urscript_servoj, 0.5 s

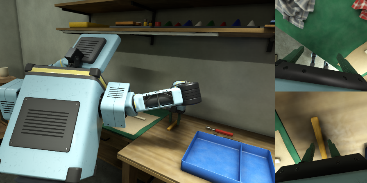R joints 63 111 -38 110 104 -76 34, 361 -563 35, 0 -1 -100, -45 -89 1, 43. L joints 135 24 -73 100 -77 109 -100, 476 81 169, 0 0 -100, 0 -100 0, 110. Torso joints 273. Base. Camera -710 -414 513, 96 9 -27, 11 -99 5
servoj([1.1054, 1.9342, -0.6641, 1.9272, 1.8186, -1.3304, 0.5943]) # right
rq_move(155) # right
servoj([2.3570, 0.4148, -1.2707, 1.7443, -1.3422, 1.9012, -1.7495]) # left
rq_move(0) # left
set_torso([0.273])
set_base([0.000, 0.000, 0.0000])

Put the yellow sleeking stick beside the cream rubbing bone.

servoj([1.0945, 1.9241, -0.7009, 1.9370, 1.7948, -1.2854, 0.6031]) # right
set_base([0.000, 0.000, 0.0001])
